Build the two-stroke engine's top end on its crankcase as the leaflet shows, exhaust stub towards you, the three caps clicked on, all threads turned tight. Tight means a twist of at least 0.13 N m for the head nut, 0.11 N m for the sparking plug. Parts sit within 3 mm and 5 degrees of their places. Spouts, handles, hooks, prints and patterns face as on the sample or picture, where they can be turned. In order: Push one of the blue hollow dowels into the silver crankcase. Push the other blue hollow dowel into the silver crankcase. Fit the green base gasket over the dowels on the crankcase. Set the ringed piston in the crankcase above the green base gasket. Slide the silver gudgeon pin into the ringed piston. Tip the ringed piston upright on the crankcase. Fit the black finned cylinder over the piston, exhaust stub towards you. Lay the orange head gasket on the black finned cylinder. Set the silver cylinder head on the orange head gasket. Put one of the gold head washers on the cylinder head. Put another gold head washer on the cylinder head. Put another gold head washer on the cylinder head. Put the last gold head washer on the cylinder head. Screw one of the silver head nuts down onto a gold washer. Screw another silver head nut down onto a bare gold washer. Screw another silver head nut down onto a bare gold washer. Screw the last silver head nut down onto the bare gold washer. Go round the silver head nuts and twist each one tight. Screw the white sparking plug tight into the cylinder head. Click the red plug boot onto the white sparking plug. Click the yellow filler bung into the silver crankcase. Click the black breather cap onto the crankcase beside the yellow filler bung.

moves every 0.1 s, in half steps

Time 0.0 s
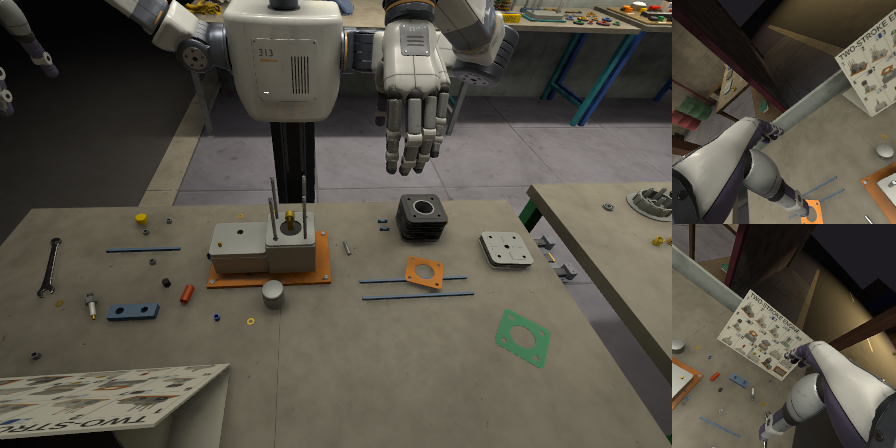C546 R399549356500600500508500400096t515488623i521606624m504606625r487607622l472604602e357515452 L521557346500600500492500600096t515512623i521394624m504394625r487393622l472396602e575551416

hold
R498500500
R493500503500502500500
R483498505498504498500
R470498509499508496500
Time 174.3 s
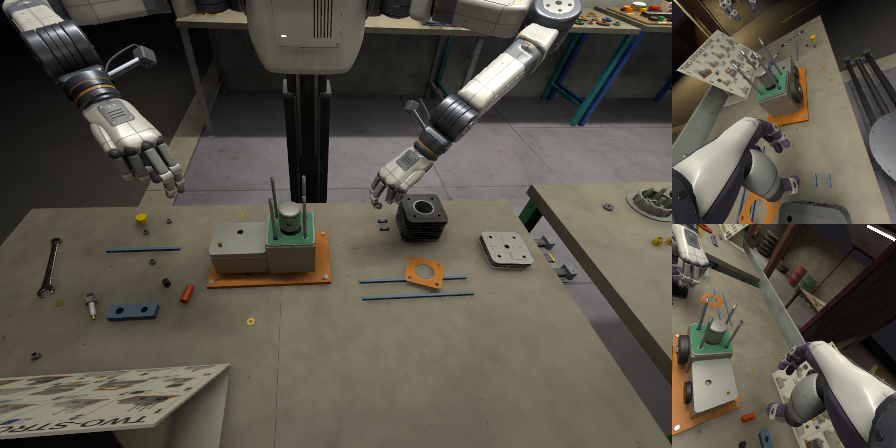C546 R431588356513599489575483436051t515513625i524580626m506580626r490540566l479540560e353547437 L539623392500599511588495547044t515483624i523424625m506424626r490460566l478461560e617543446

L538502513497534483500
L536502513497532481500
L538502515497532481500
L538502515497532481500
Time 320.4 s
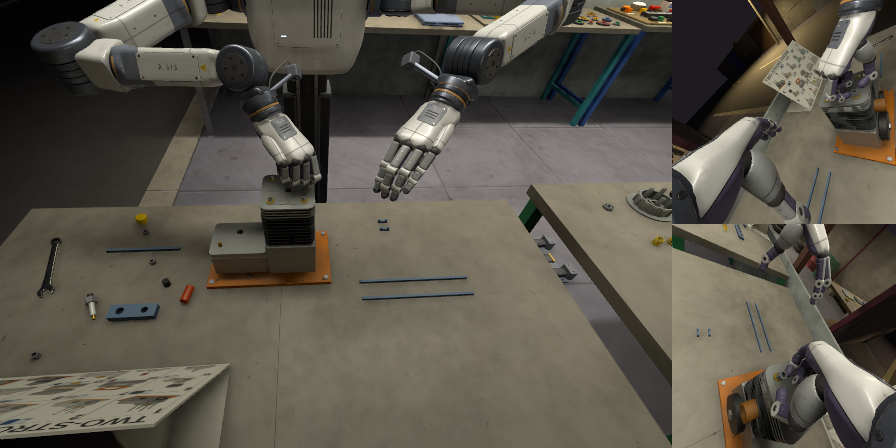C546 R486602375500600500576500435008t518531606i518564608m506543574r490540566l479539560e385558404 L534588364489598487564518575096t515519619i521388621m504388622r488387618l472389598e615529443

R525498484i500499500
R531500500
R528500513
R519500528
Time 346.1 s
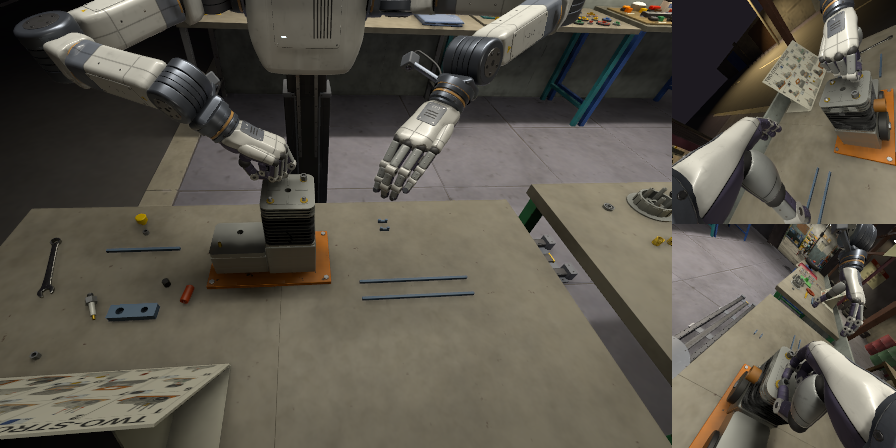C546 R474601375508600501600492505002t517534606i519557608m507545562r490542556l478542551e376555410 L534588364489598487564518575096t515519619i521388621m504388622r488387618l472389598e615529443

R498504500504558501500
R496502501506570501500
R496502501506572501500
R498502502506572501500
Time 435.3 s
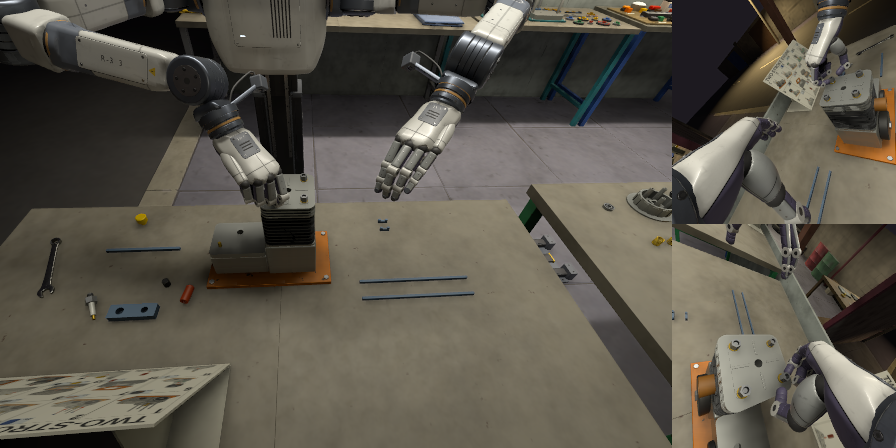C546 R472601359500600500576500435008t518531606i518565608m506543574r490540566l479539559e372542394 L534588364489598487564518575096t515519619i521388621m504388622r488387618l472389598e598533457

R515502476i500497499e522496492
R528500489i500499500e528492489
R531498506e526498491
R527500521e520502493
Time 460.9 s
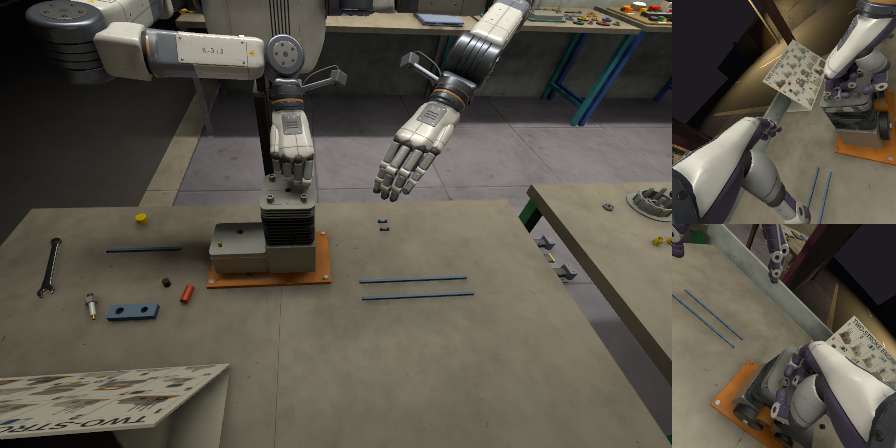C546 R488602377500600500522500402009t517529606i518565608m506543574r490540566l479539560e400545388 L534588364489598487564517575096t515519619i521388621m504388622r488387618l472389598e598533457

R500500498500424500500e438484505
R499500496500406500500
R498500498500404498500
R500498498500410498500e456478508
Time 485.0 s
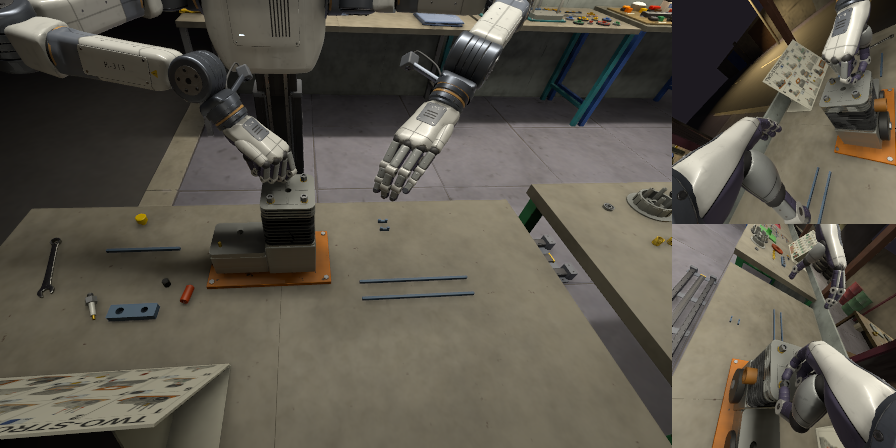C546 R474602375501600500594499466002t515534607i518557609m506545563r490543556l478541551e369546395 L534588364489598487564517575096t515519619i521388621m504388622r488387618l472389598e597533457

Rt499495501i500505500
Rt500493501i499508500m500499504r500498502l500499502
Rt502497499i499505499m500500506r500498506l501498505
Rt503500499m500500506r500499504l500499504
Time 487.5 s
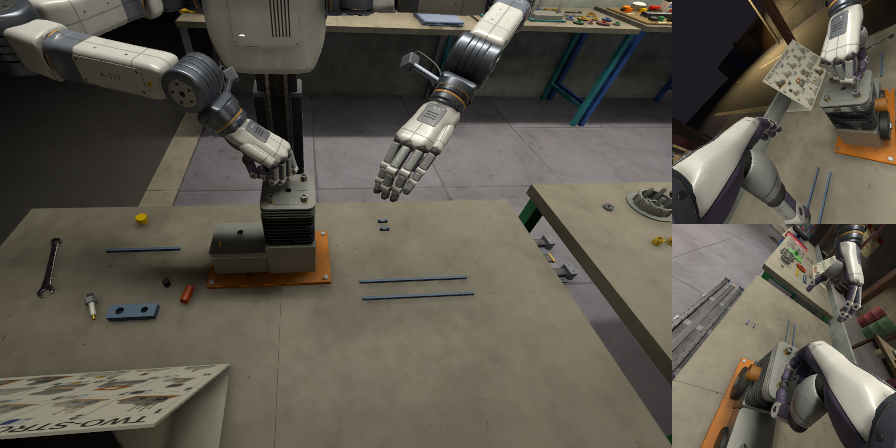C546 R474602375500600500599500489005t518530607i519555608m506544574r490540566l478539559e370546395 L534588364489598487564517575096t515519619i521388621m504388622r488387618l472389598e597533457

Rt501515493i502489492m500500497r500500497l501501498
Rt502522488i504483486
Rt502521487i503481485m500500497r500500497l501501497
Rt502522486i503479484m500500497r500500497
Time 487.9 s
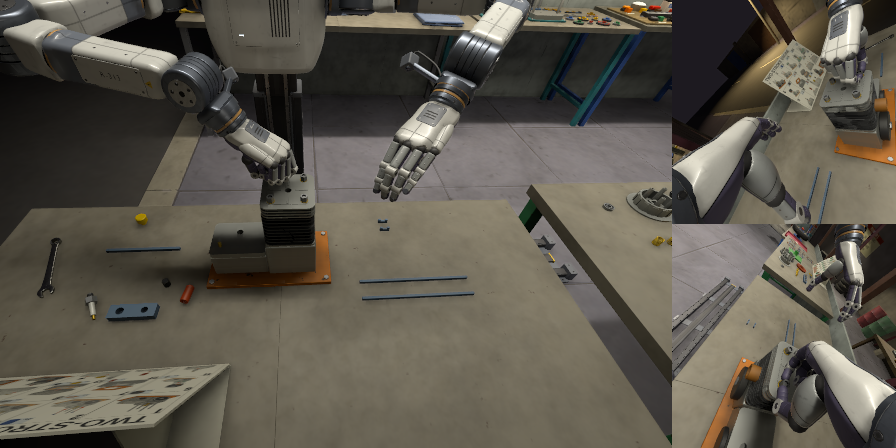C546 R474602375500600500599500489001t517534606i519556608m506544571r490540563l479540557e370546395 L534588364489598487564517575096t515519619i521388621m504388622r488387618l472389598e597533457

Rm500500497l501500498
Rt503522486m500500497r500500497l500500498
Rm500500497l500500498
hold
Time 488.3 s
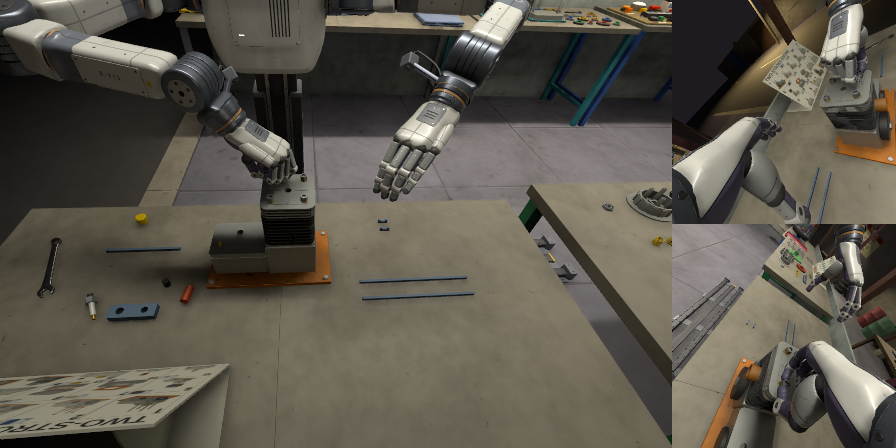C546 R474602375500600500599500489001t517534607i519556609m506544567r490540559l479540554e370546395 L534588364489598487564517575096t515519619i521388621m504388622r488387618l472389598e597533457

R500502498500510500500m500500497r500501497l500501498
R500502498500522500500
R500502498500530500500
R498502498500534502500m500501498r500501499l500501498e502486498
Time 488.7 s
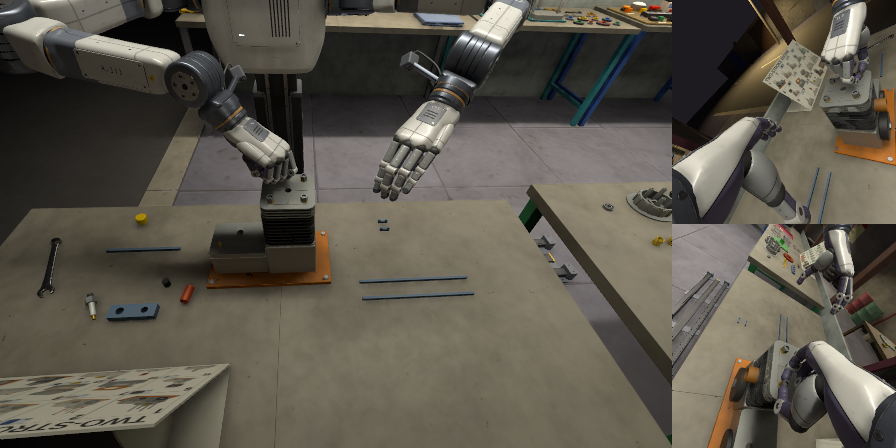C546 R474602376500600500596500473001t516534607i519556609m506544564r490541557l478541552e370546395 L534588364489598487564517575096t515519619i521388621m504388622r488387618l472389598e597533457

R498502498500534502500
R499502496500534502500
R499502496500534500500r499501499
R499502496500534500500
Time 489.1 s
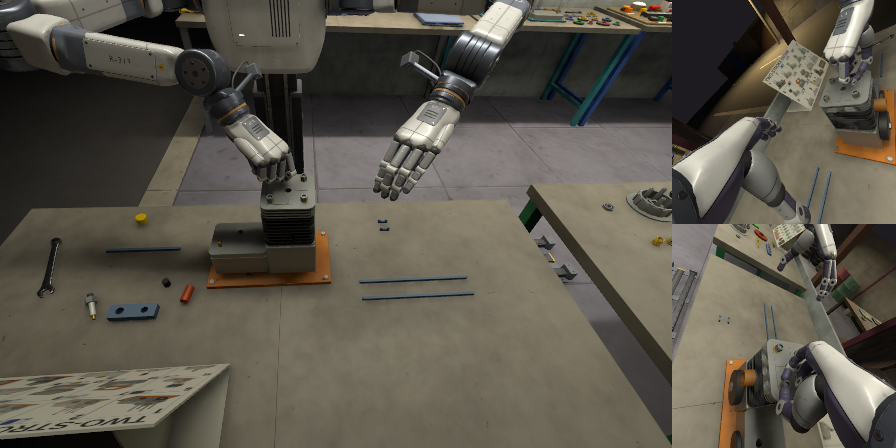C546 R474602376500600500589500454001t513534607i519556609m506545563r490542556l478542551e370545395 L534588364489598487564517575096t515519619i521388621m504388622r488387618l472389598e597533457

R499502494500534502500
R497502493500534502500
R497502493500536502500t509522485r500501500
R497502493500536502500
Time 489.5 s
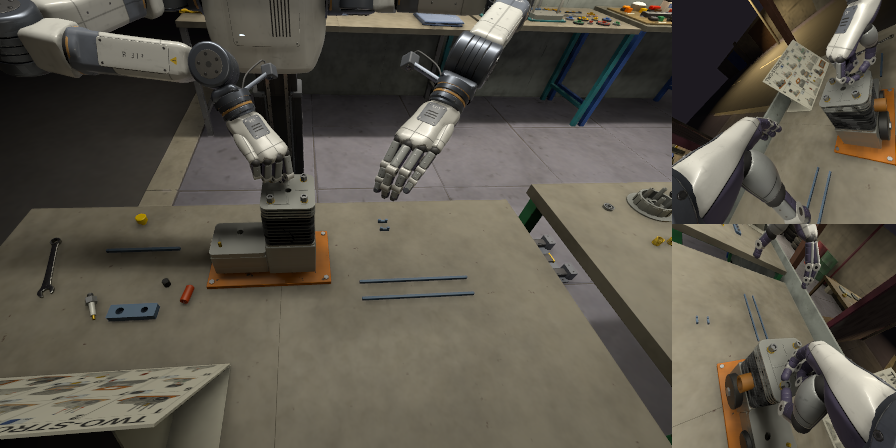C546 R474602376500600500573500432001t511534607i519556609m506545563r490543556l478542550e372546394 L534588364489598487564518575096t515519619i521388621m504388622r488387618l472389598e597533457

R495502493500534500500e520500493
R495502493502534500500t511522484
R495502493502526502500
hold
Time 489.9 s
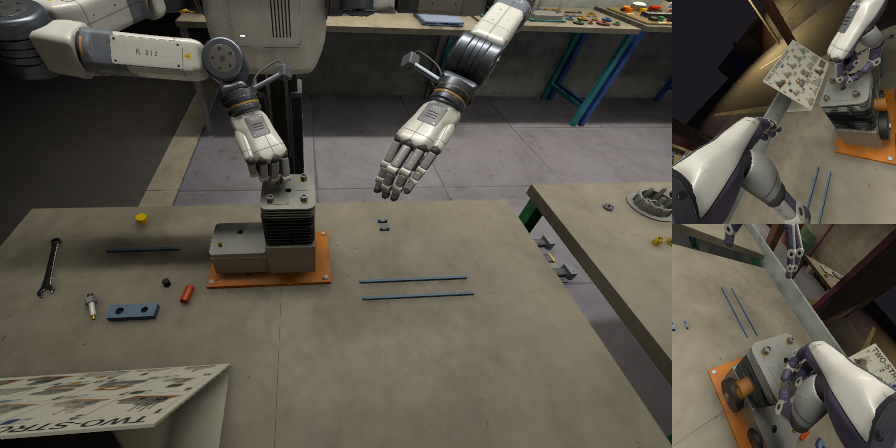C546 R474602376500600500558500419001t515534607i519556609m506545563r490543556l478542551e375547393 L534588364489598487564518575096t515519619i521388621m504388622r488387618l472389598e598533457

hold
hold
Rt503519488i503483487
Rt499503498i501496497m500500502r500499502l500499501
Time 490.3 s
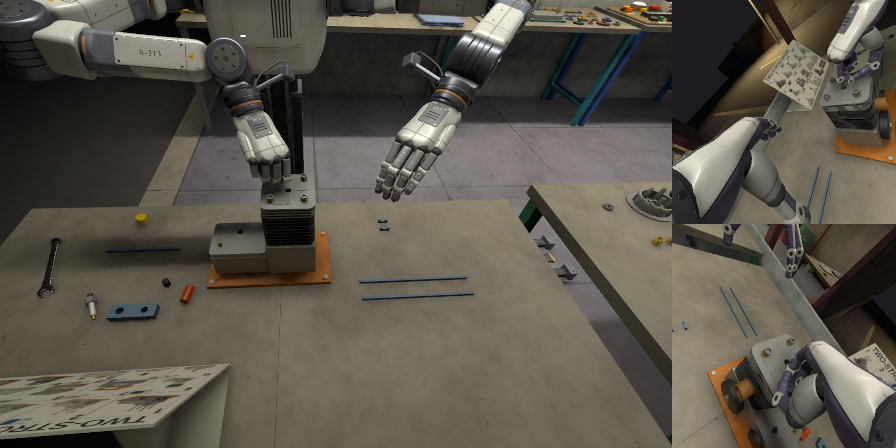C546 R475602376500600500558500419000t521541603i520551606m506545563r490543556l478542551e376547392 L534588364489598487564518575096t515519619i521388621m504388622r488387618l472389598e598533457

Rt497492503i499507502m500499506r500498503l501497503
Rt496489503i498515502r500498507l500499504
Rt496488503i497516502m500500506l501499503
Rt495490502i498508500m500500506r500500503l501500505
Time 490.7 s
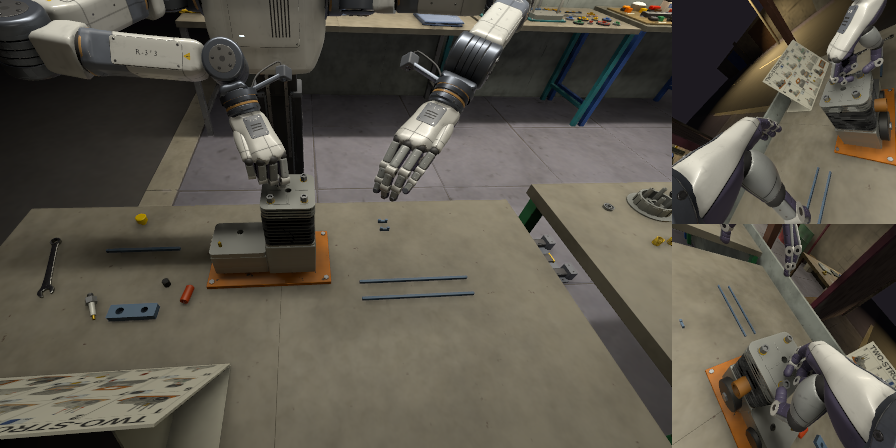C546 R473602375500600500558500418010t518530606i518566608m506544570r490541563l478540555e376547393 L534588364489598487564517575096t515519619i521388621m504388622r488387618l472389598e597533457

Rt497496501i499501500r500500502
Rt499500500i500498500r500500502l500500504
Rm500500501r500500502l500500502
Rt501502500
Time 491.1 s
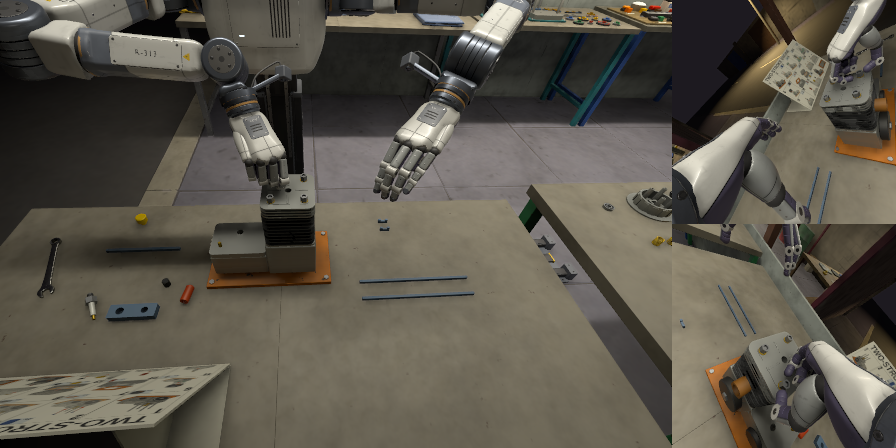C546 R473602375500600500558500418011t517528607i517565608m506544574r490541565l478539559e375547393 L534588364489598487564517575096t515519619i521388621m504388622r488387618l472389598e597533457

Rr500499501
hold
R500472500500494500500
R500432500500486500500
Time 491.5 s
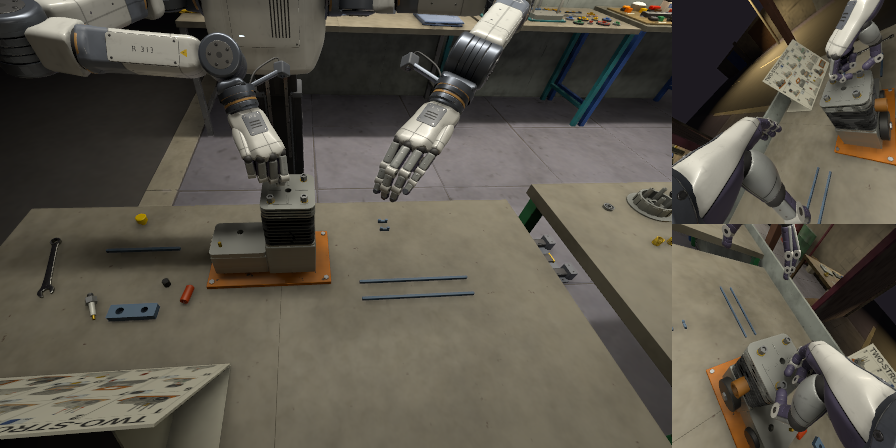C546 R473598375500600500560500420010t517529607i517565608m506544574r490540566l478539559e375546393 L534588364489598487564517575096t515519619i521388621m504388622r488387618l472389598e597533457

R512424490500476500500
R526446478500468500500
R543474463500464500500
R556494451500464500500
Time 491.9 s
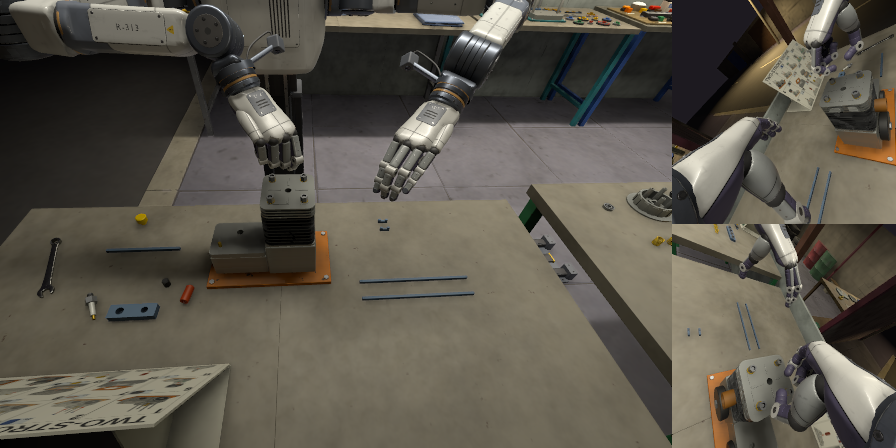C546 R478588371499600500575501434010t517529607i517565608m506544574r490540566l479539559e377540392 L534588364489598487564517575096t515519619i521388621m504388622r488387618l472389598e597533457

R560506448500464500500e550500485
R558514452500462498500
R539534467498464498500
R519558483498468500500
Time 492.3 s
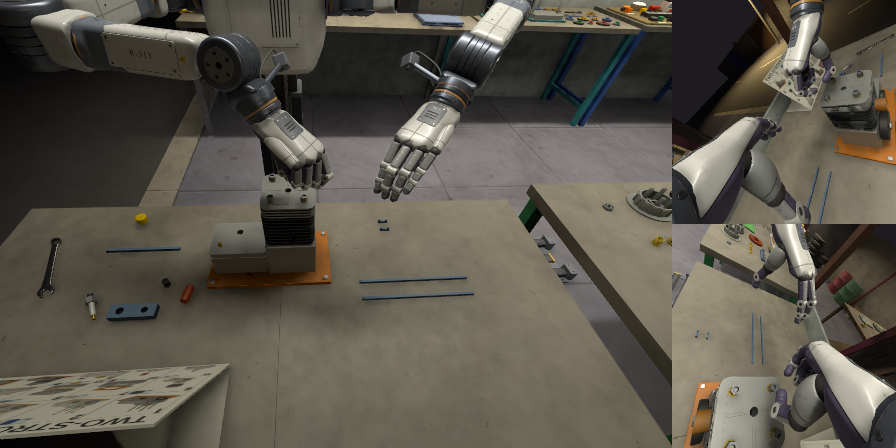C546 R490593361500600500591500458010t517529607i517565608m506544574r490540566l479539559e387542389 L534588364489598487564517575096t515519619i521388621m504388622r488387618l472389598e597533457

R503562494500478500500
R500550498500488500500
R500530500
hold
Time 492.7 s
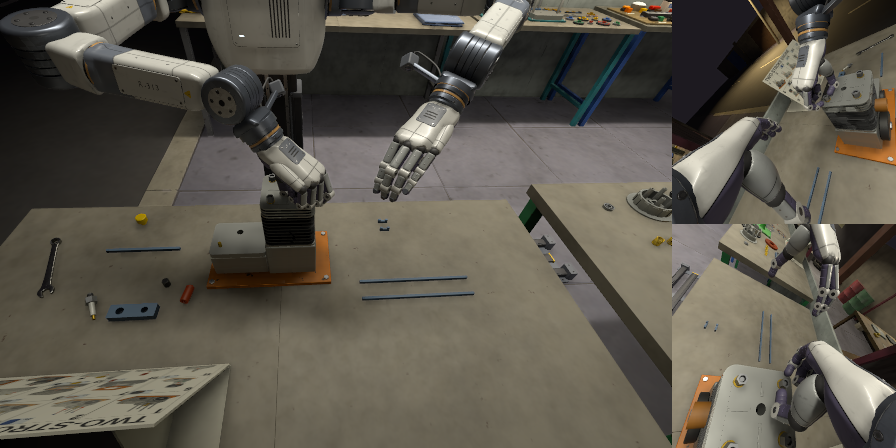C546 R490602360499600500594501466010t517529607i517565608m506544574r490540566l479539559e388549389 L534588364489598487564517575096t515519619i521388621m504388622r488387618l472389598e597533457

hold
hold
Rt500502499i500498500
Rt500504499i500495500
Rt500504500i501495500
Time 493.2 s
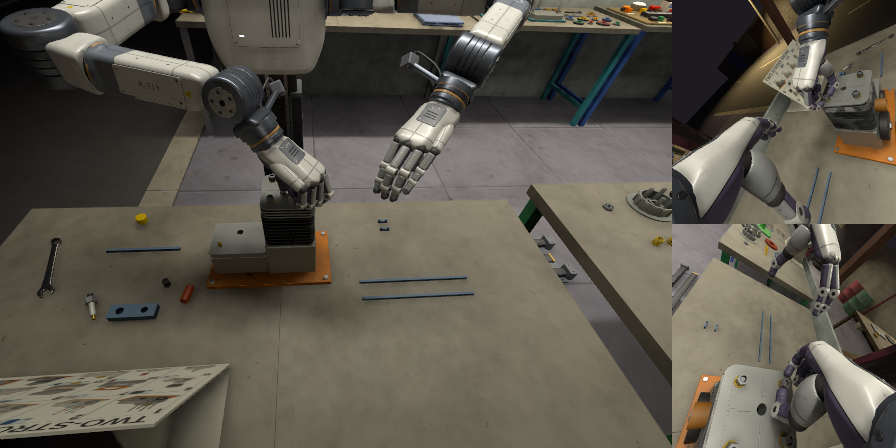C546 R490602361500600500594500466007t517531606i518563608m506544574r490540566l479539559e388549389 L534588364489598487564517575096t515519619i521388621m504388622r488387618l472389598e597533457

Rt500503500i501495500
Rt500498500i501495500
Rt500497500i500495500
Rt500499500i500499500
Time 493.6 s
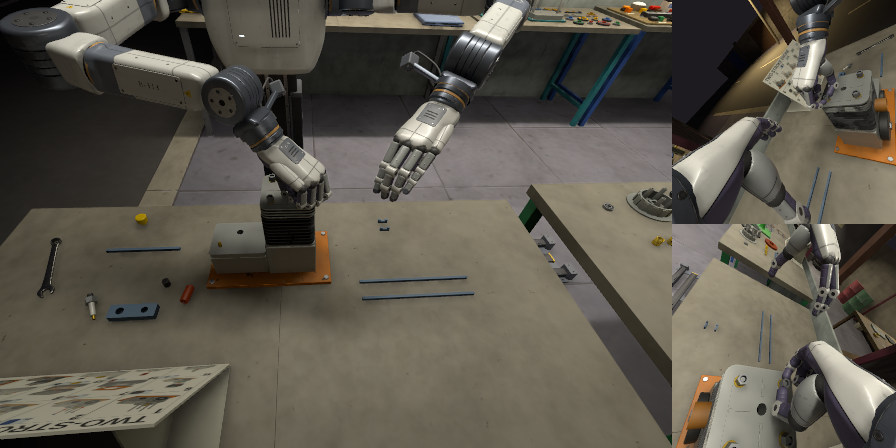C546 R491602361500600500594500466004t517531606i519558608m506544574r490540566l479539559e388549389 L534588364489598487564517575096t515519619i521388621m504388622r488387618l472389598e597533457

Rt501510496i502492495m500500499r500501498l500500499
Rt502518491i503485489m500500497r500500497l501500497
Rt503521487i504480485r500500497
Rt502520488m500500497r500500497l501501497
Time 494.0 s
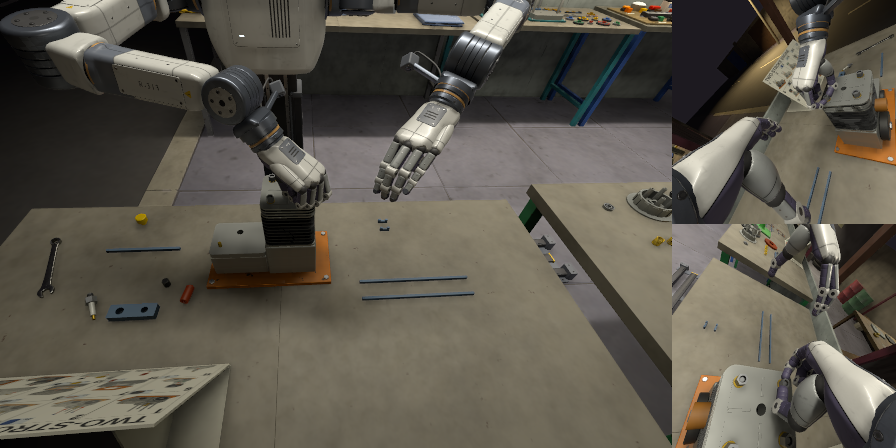C546 R491602360500600500594500466002t518534606i519557608m506544571r490540563l479539557e388549389 L534588364489598487564517575096t515519619i521388621m504388622r488387618l472389598e597533457

Rt503521487i504478484m500500497r500500497
Rm500500497r500500497l500500498
Rm500500497r500501497l500500498
hold
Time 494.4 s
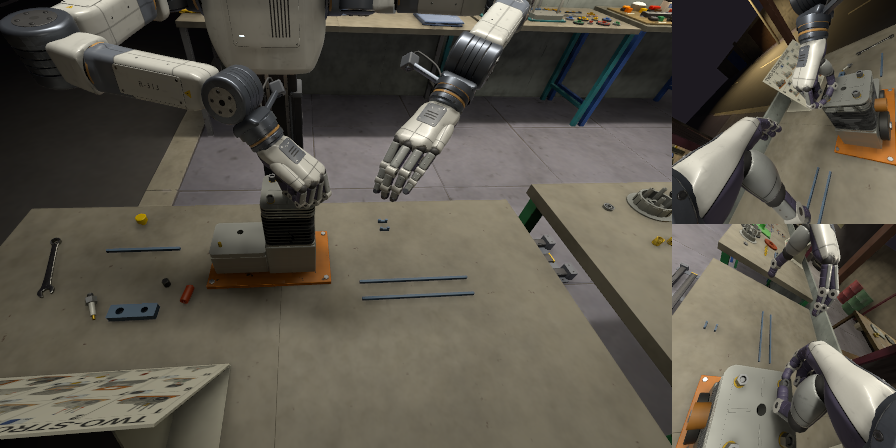C546 R491602361500600500594500466001t517534606i519557609m507544568r490540560l479540554e388549389 L534588364489598487564517575096t515519619i521388621m504388622r488387618l472389598e597533457

Rt503521486m500500497r500501497l500501498
R498502500500510500500
R498502500500522500500m500500497r500501498l500501498
R498502500500530500500e502490498
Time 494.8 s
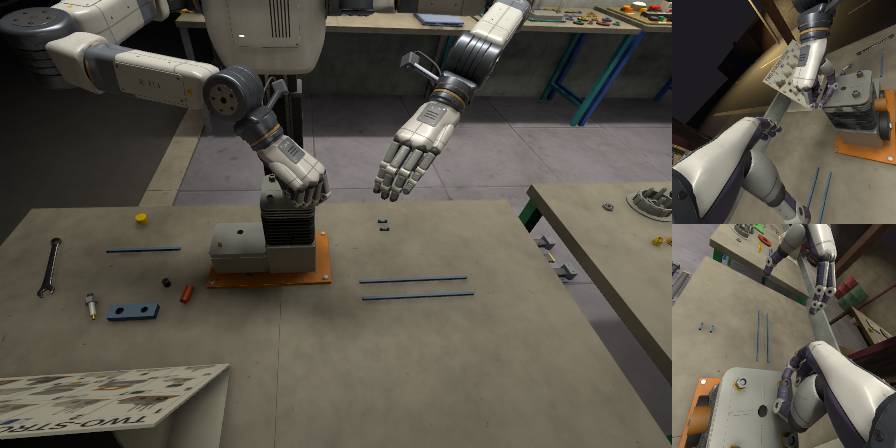C546 R491602361500600500591500459001t517534606i519557609m507544564r490541557l478541552e388548389 L534588364489598487564517575096t515519619i521388621m504388622r488387618l472389598e597533457

R498502500500532500500
R498502498500534500500m500501499r500501499
R498502498500534502500
R498502500500534502500
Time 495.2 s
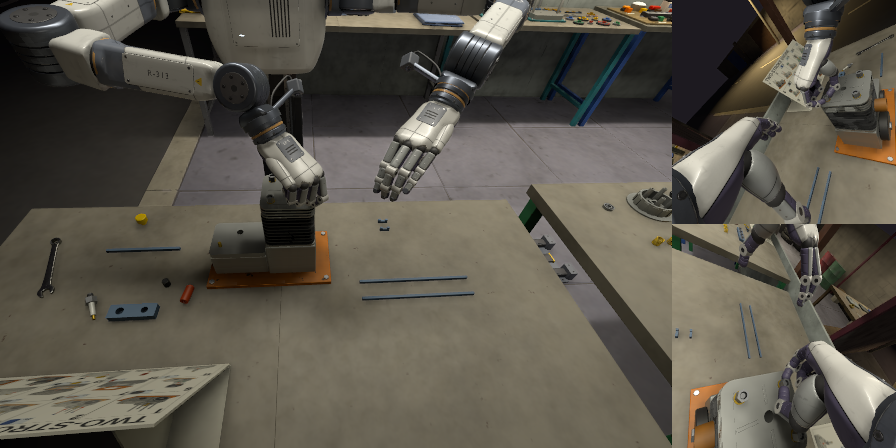C546 R490602361500600500579500438001t515534606i519557609m507545563r490543556l478541551e389548389 L534588364489598487564517575096t515519619i521388621m504388622r488387618l472389598e597533457

R498502500500534500500
R498500500502532500500
R500500500502532502500e517498497
R500500500500534502500
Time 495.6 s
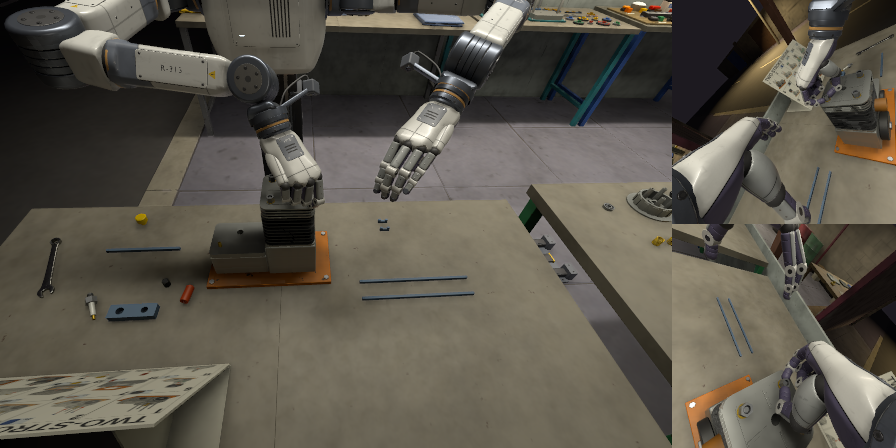C546 R490602361500600500562500422001t514535606i519557609m507545563r490543556l478541551e392548389 L534588364489598487564517575096t515519619i521388621m504388622r488387618l472389598e597533457

R498502500500534500500
R498502500500534500500
R500502500500532500500e525496497
R500502500500524500500
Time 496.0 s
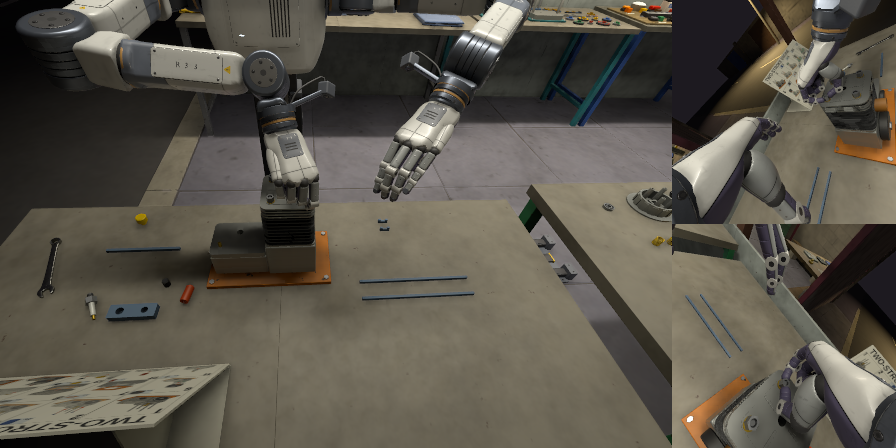C546 R490602361500600500542500409001t513535606i519557608m507545563r490543556l478541551e396548388 L534588364489598487564517575096t515519619i521388621m504388622r488387618l472389598e597533457

Rt509521486i505479484
hold
hold
Rt506519488i504481487
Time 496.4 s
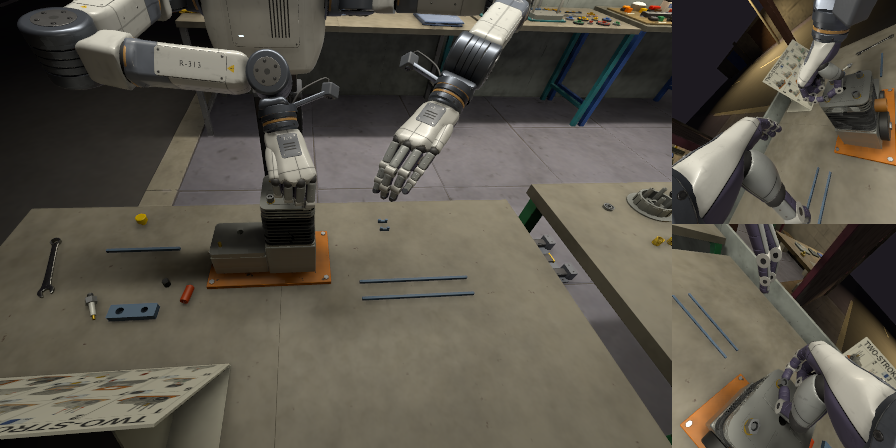C546 R489602360500600500537500407001t515535607i519556608m507545563r490543556l478541551e396548388 L533588364489598487564517575096t515519619i521388621m504388622r488387618l472389598e597533457

Rt503509495i502491495
Rt499500500i500501500
Rt499497500i499503500
Rt500495500i499505500
Rt502493500i499508500m500499504r500498502l500499502
Rt502495500i499508500m500498507r500498506l500499503
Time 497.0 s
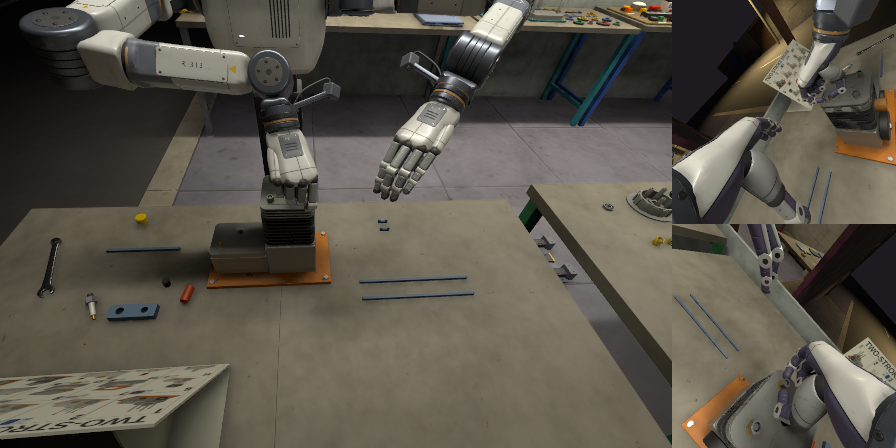C546 R490602361500600500537500407009t515529606i518562608m507544564r490542556l478541552e397548388 L534588364489598487564517575096t515519619i521388621m504388622r488387618l472389598e598533457

Rt502500500i499506500m500498507r500499505l501497504
Rm500500506r500500503l501499505
Rt501502500m500501505r500500502
Rr500500502l500500503
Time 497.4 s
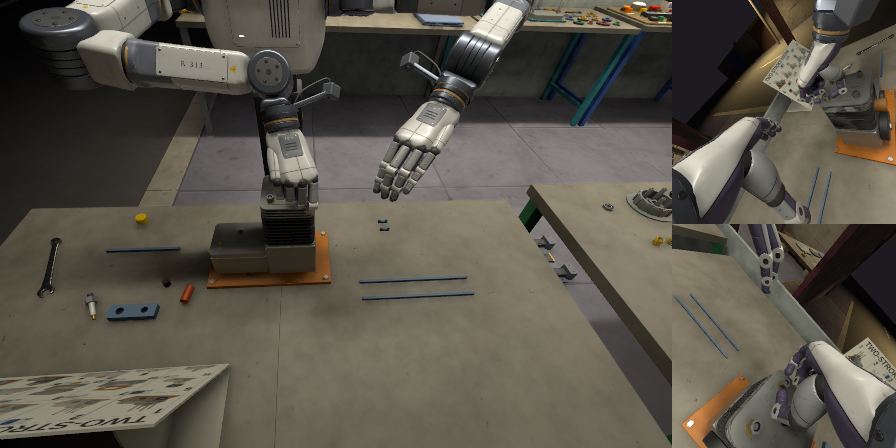C546 R490602361500600500537500407011t517529606i517567608m507543572r490541562l479539557e397548388 L534588364489598487564517575096t515519619i521388621m504388622r488387618l472389598e597533457

Rt501500500i500499500r500500502
Rr500500502l500500502
R500498500i500498500r500500502
R492468499i500498500r500500502
R484428499500498500500
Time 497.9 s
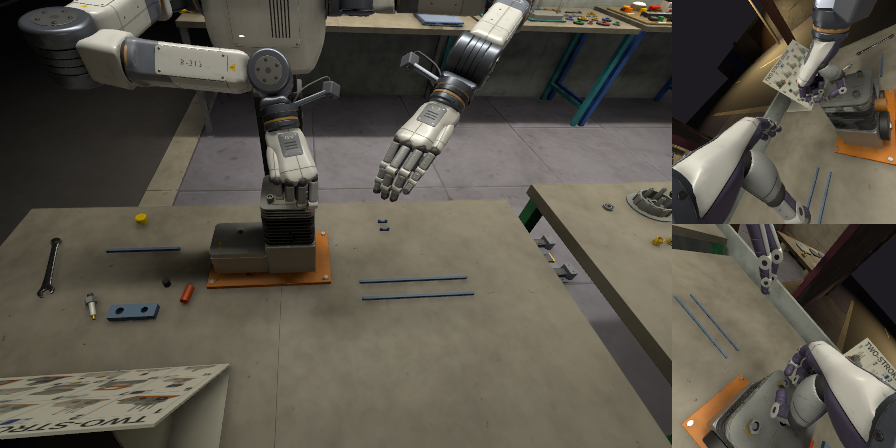C546 R489600361500600500537500407010t518529606i517566608m507544574r490541565l478539560e396547388 L534588364489598487564517575096t515519619i521388621m504388622r488387618l472389598e597533457

R474432499500488502500
R470468498500474500500
R468502496500464500500
R468516496500462500500
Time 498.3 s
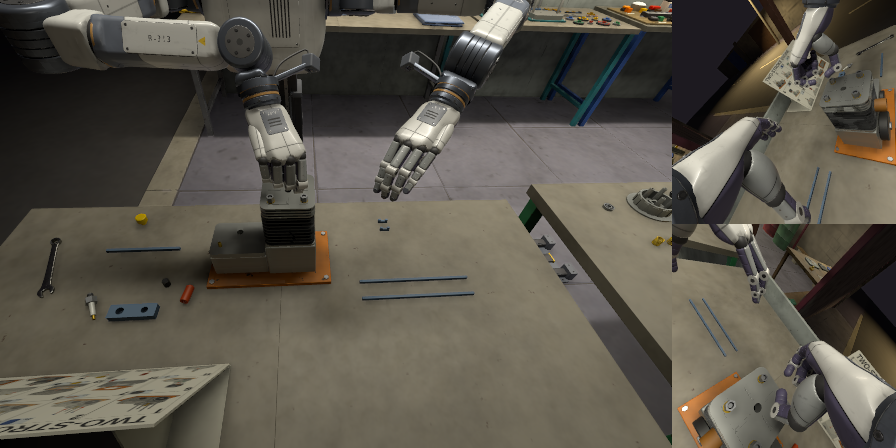C546 R483591360500600500552500414010t518529606i517565608m507544574r490541566l478539560e387543389 L534588364489598487564517575096t515519619i521388621m504388622r488387618l472389598e598533457

R470520496500462500500e449504513
R472520499502462500500
R474520499502462500500
R472526499502462500500
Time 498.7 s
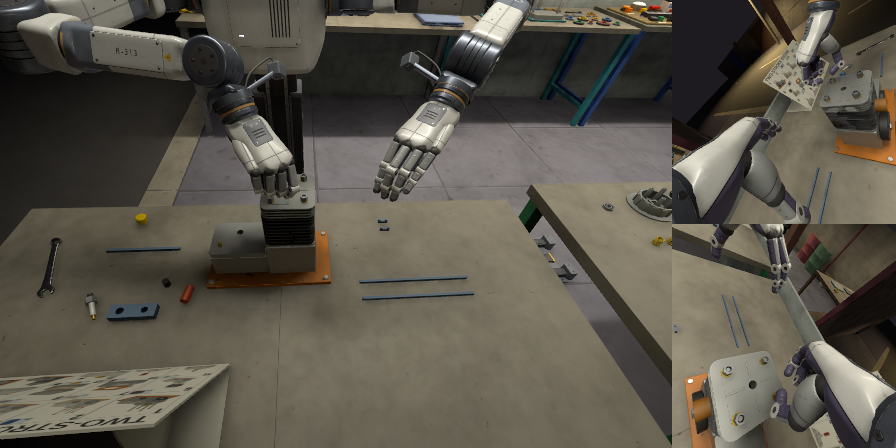C546 R477596360499600500574500432010t518529606i517565608m507544574r490541566l478539560e378544392 L534588364489598487564517575096t515519619i521388621m504388622r488387618l472389598e597533457

R478530496500472500500
R488534498
R498528500500496500500
hold
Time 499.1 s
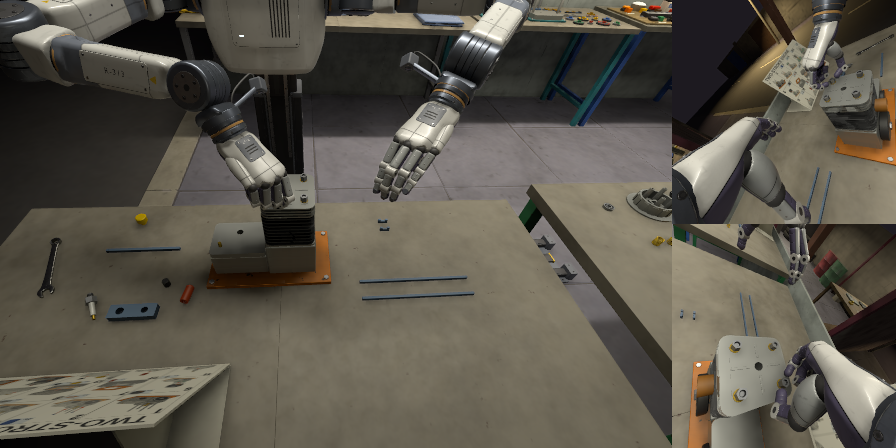C546 R474601359499600500582501442010t518529606i517565608m507544574r490541566l478539560e374548393 L534588364489598487564517575096t515519619i521388621m504388622r488387618l472389598e597533457

hold
hold
Rt500502500i500498500
Rt500504500i501495500
Rt500504500
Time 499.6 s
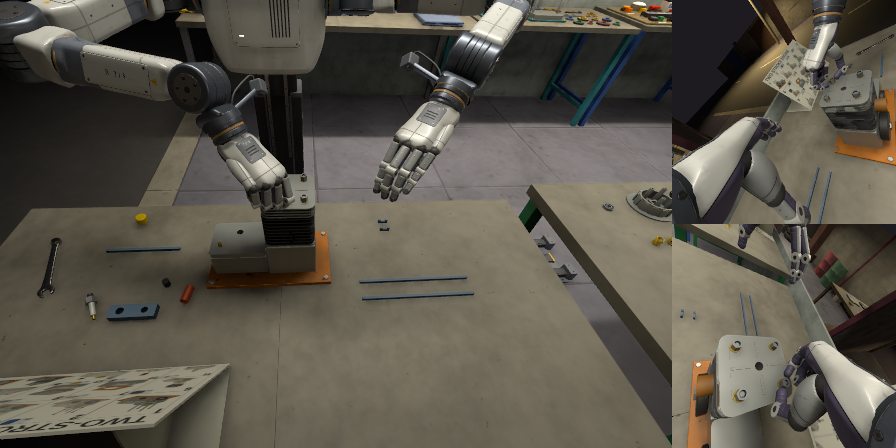C546 R474602359500600500582500442007t518531607i518563608m507544574r490541566l478539560e374548393 L534588364489598487564517575096t515519619i521388621m504388622r488387618l472389598e597533457

Rt500503500i501495500
Rt500501500i500495500
Rt500497500i500495500
Rt500499499i500499499
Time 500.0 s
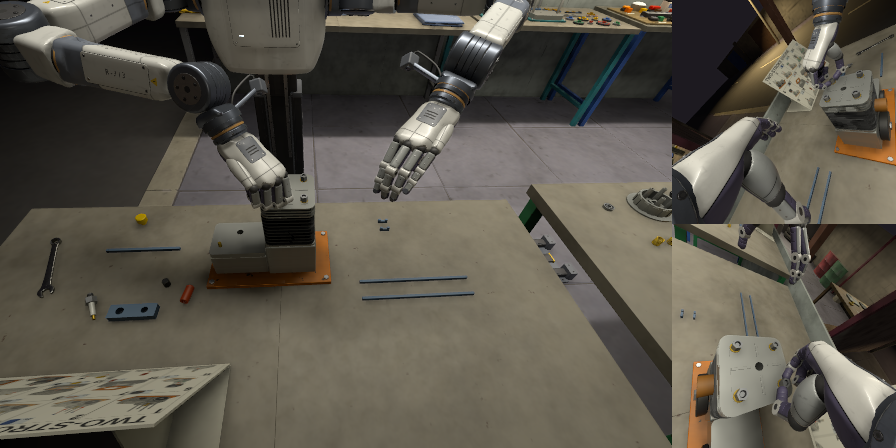C546 R475602359500600500582500442004t517532607i518558608m507544574r490541566l478539560e374548393 L534588364489598487564517575096t515519619i521388621m504388622r488387618l472389598e597533457

Rt501509495i502491494m500500499r500500499l501500498
Rt502518490i503485489m500500497r500500497
Rt503522488i505480486l501500497
Rt502520488i504480486m500500497r500500497
